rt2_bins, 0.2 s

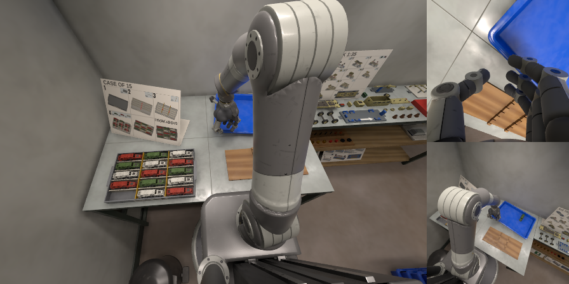R 517 51 105, 2 -3 -100, 57 -82 4, 28, tips 0 -27 175, 30 26 178, 0 25 178, -30 25 178. Base. Head -5 57. Camera 10 151 770, 54 -4 -84, -8 -100 0

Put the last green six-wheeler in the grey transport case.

0 154 93 128 129 129 102 207 128 128 128 128 128 128 128 128 128 128 128 128 128 128 128 128 128
